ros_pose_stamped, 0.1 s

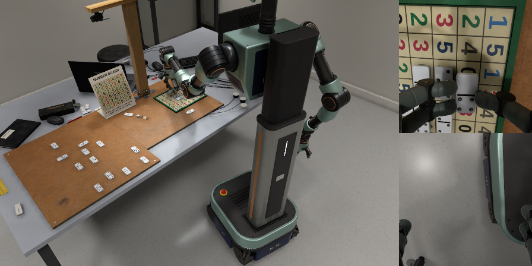R 3 -311 446, 0 1 -100, 9 100 1, 126, tips 0 -75 146, 12 74 147, -12 74 147. L 582 216 787, -8 -1 -100, 96 25 -8, 18, tips 0 18 130, 12 -16 130, -12 -16 130. Base. Camera -918 809 1793, 68 -35 -64, -47 -88 -3
right_pose: {position: {x: 0.0034, y: -0.3107, z: 0.4459}, orientation: {x: -0.044, y: -0.999, z: -0.003, w: 0.001}}
right_gripper: {position: 0.1261}
right_thumb: {thumb_x: 0.0000, thumb_y: -0.0749, thumb_z: 0.1456}
right_index: {index_x: 0.0115, index_y: 0.0736, index_z: 0.1467}
right_middle: {middle_x: -0.0115, middle_y: 0.0736, middle_z: 0.1467}
left_pose: {position: {x: 0.5818, y: 0.2157, z: 0.7874}, orientation: {x: -0.610, y: -0.791, z: 0.029, w: 0.026}}
left_gripper: {position: 0.0177}
left_thumb: {thumb_x: 0.0000, thumb_y: 0.0184, thumb_z: 0.1298}
left_index: {index_x: 0.0115, index_y: -0.0164, index_z: 0.1301}
left_middle: {middle_x: -0.0115, middle_y: -0.0164, middle_z: 0.1302}
base: {forward: 0.0000, left: 0.0000, turn_left: 0.000}

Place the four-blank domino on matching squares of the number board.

right_pose: {position: {x: 0.0027, y: -0.3099, z: 0.4465}, orientation: {x: -0.044, y: -0.999, z: -0.002, w: 0.000}}
left_pose: {position: {x: 0.5803, y: 0.2175, z: 0.7880}, orientation: {x: -0.611, y: -0.791, z: 0.030, w: 0.025}}
left_gripper: {position: 0.0030}
left_thumb: {thumb_x: 0.0000, thumb_y: 0.0146, thumb_z: 0.1274}
left_index: {index_x: 0.0115, index_y: -0.0138, index_z: 0.1288}
left_middle: {middle_x: -0.0115, middle_y: -0.0138, middle_z: 0.1288}
base: {forward: -0.0006, left: 0.0009, turn_left: 0.000}
